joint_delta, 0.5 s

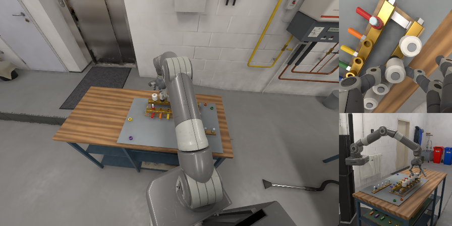R joints 10 54 1 67 -19 68 -30, 753 -115 141, 3 1 -100, 100 3 3, 36, tips 0 -31 175, 30 95 176, 0 28 177, -30 102 174. Torso joints 837. Base. Head -22 51. Camera 11 127 861, 58 -24 -77, -38 -92 0

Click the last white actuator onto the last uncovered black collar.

R499503499504501491505485t500522493i500500500m500467487r500506495 B500500500
